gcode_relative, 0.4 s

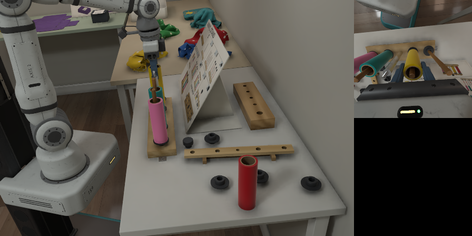R 324 263 183, 1 0 -100, -35 94 0, 43. Camera 734 -673 623, -30 80 -53, 95 29 -9

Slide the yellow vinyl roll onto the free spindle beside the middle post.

G91 G1 X0.4 Y-1.6 Z-11.6 A0.0 B0.0 C0.0 S39.7
